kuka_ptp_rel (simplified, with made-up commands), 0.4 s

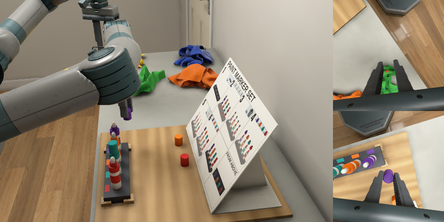R joints 109 9 -95 102 -73 84 -62, 508 65 151, 1 0 -100, 45 89 1, 26. L joints 124 68 -97 117 -67 106 -69, 455 396 243, 0 0 -100, -87 50 0, 27. Torso joints 583. Camera 496 -974 746, 12 86 -50, 99 -16 -4

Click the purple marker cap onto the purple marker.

R: PTP_REL {A1 2.14, A2 4.01, A3 0.92, A4 7.09, A5 1.97, A6 -0.27, A7 3.04}
R: GRIP(0.0)
L: PTP_REL {A1 -0.07, A2 0.02, A3 -0.04, A4 -0.12, A5 -0.07, A6 -0.02, A7 -0.14}
